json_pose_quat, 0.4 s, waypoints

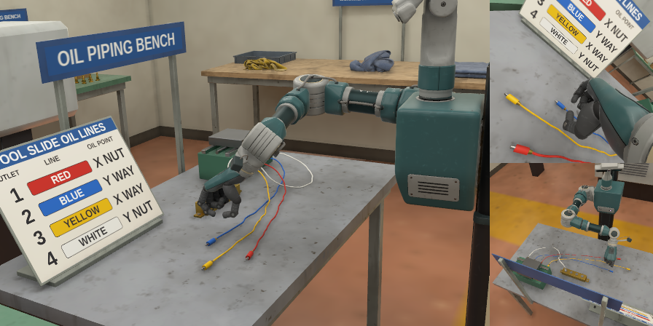R 516 162 71, 2 5 -100, 100 4 2, 8, tips 17 30 107, 18 64 108, 7 43 74, -10 40 66, -21 39 59. Base. Camera -113 1278 619, 42 -85 -31, -90 -43 -5
{"arm": {"position": [0.516, 0.162, 0.071], "rotation": [0.012, -0.693, -0.721, -0.024], "gripper": 0.008, "thumb": [0.017, 0.030, 0.107], "index": [0.018, 0.064, 0.108], "middle": [0.007, 0.043, 0.074], "ring": [-0.010, 0.040, 0.066], "little": [-0.021, 0.039, 0.059]}, "base": [0.000, 0.000, 0.000]}

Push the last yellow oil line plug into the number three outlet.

{"arm": {"position": [0.479, 0.250, 0.046], "rotation": [0.143, -0.711, -0.669, -0.161], "index": [0.017, 0.064, 0.108], "little": [-0.022, 0.039, 0.059]}}
